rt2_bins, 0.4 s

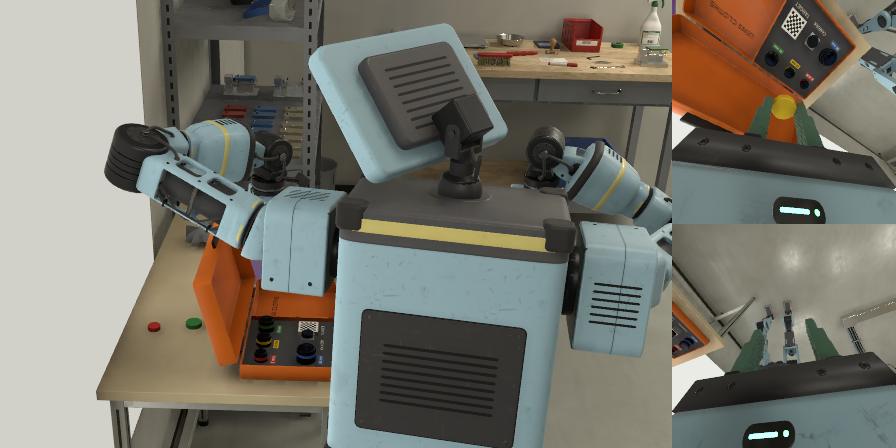R 354 -142 297, 0 0 -100, 1 -100 0, 58. L 306 401 255, -3 4 -100, -82 -57 0, 32. Base. Camera -1269 -52 1052, 89 17 -41, 20 -98 3

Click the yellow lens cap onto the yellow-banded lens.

0 128 128 128 128 128 128 120 117 119 67 129 127 101 197 128 128 128
